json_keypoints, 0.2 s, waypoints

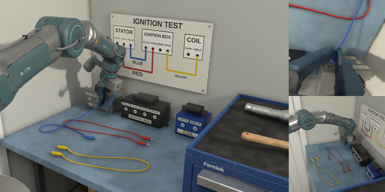R 743 309 843, -2 27 -96, -5 96 27, 11. Base. Camera -113 -529 1351, 76 54 -36, 59 -81 3
{"arm": {"points": [745.9, 276.4, 958.8, 744.1, 294.4, 839.2, 742.5, 323.9, 847.6]}, "base": [0.0, 0.0, 0.000]}

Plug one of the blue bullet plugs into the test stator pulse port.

{"arm": {"points": [744.4, 276.9, 958.6, 743.4, 300.3, 840.5, 742.1, 319.8, 846.1]}, "base": [0.7, 0.6, 0.000]}
